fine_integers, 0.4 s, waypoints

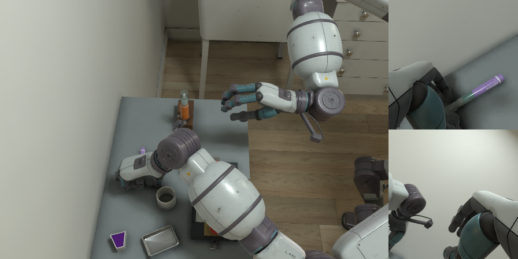R 700 153 185, 85 14 -51, 50 7 86, 31, tips 21 32 153, 30 83 154, 6 84 154. L 925 328 1, 0 0 -100, -97 -23 0, 15, tips 24 -33 133, 26 -82 135, 9 -54 93. Base. Camera 661 850 1054, 12 -57 -81, -98 -20 0
70013,15320,18549,14851,17339,10007,3101,2113,3215,15315,2971,8322,15436,591,8391,15436,92514,32810,120,-24585,19548,-81,1453,2378,-3340,13298,2560,-8242,13543,853,-5424,9251,0,0,0

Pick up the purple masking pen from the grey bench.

70084,15342,18558,14853,17340,10007,3113,2175,3198,15374,2968,8342,15441,593,8441,15413,92504,32818,-299,-24589,19545,-78,1458,2384,-3322,13300,2564,-8331,13524,854,-5427,9265,-1,-11,0
